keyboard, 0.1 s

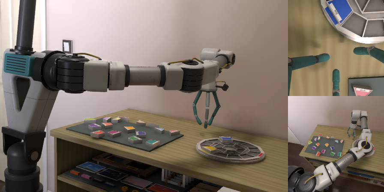R 288 424 1590, -1 100 -3, -92 -2 -40, 48, tips 0 -22 199, 41 24 200, -19 11 200. Base. Camera 494, 1 19 98, 100 -4 0

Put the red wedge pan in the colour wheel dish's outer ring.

> a23 w17 k1 e1
